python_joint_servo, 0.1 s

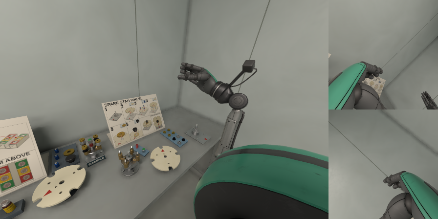R joints 21 22 61 137 66 -70 65, 362 -441 1350, 81 57 14, 52 -81 29, 96, tips 15 -12 123, 21 106 124, 4 106 125, -13 107 122, -28 104 102. L joints 36 23 4 112 99 -66 48, 462 109 1292, -24 -97 1, -95 24 -19, 96, tips 15 12 123, 21 -106 124, 4 -106 125, -13 -107 122, -28 -104 102. Torso joints 298. Base. Head -46 22. Camera 99 -67 1387, 62 -67 -42, -71 -70 5
right.servo_j([0.360, 0.380, 1.057, 2.399, 1.144, -1.219, 1.128])
right.gripper.move(0.096)
right.move_thumb(0.015, -0.012, 0.123)
right.move_index(0.021, 0.106, 0.124)
right.move_middle(0.004, 0.106, 0.125)
right.move_ring(-0.013, 0.107, 0.122)
right.move_little(-0.028, 0.104, 0.102)
left.servo_j([0.623, 0.410, 0.075, 1.962, 1.722, -1.153, 0.830])
left.gripper.move(0.096)
left.move_thumb(0.015, 0.012, 0.123)
left.move_index(0.021, -0.106, 0.124)
left.move_middle(0.004, -0.106, 0.125)
left.move_ring(-0.013, -0.107, 0.122)
left.move_little(-0.028, -0.104, 0.102)
torso.move(0.298)
base.move(0.000, 0.000, 0.000)
head.move(-0.798, 0.377)

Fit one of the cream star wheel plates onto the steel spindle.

right.servo_j([0.360, 0.381, 1.059, 2.412, 1.144, -1.224, 1.138])
left.servo_j([0.616, 0.413, 0.086, 1.970, 1.729, -1.156, 0.831])
base.move(0.018, -0.017, -0.070)
